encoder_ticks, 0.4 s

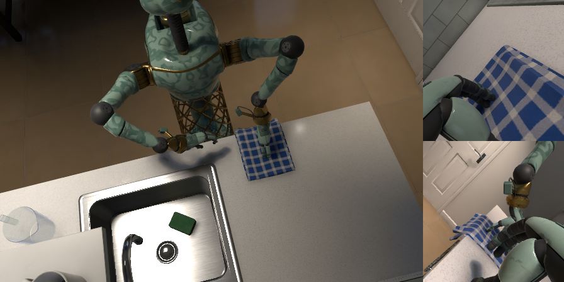R joints 124 31 37 116 26 -25 -118, 315 -1 975, -3 34 -94, -8 93 35, 39, tips 12 13 104, 18 65 105, 4 65 105. L joints 141 41 11 141 29 44 -60, 356 201 924, 1 0 -100, -100 1 -1, 76, tips 13 6 104, 18 -83 106, 4 -82 106. Torso joints 706. Camera 874 36 2182, -42 -1 -91, 21 97 -11
3454,2398,2466,3367,2344,1765,705,39,12,13,104,18,65,105,4,65,105,3648,2517,2178,3650,2376,2553,1362,76,13,6,104,18,-83,106,4,-82,106,706

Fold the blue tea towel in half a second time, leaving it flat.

3454,2397,2466,3366,2344,1765,705,40,12,13,104,18,66,105,4,66,105,3641,2509,2184,3634,2380,2542,1360,75,13,4,104,18,-83,105,4,-84,105,706
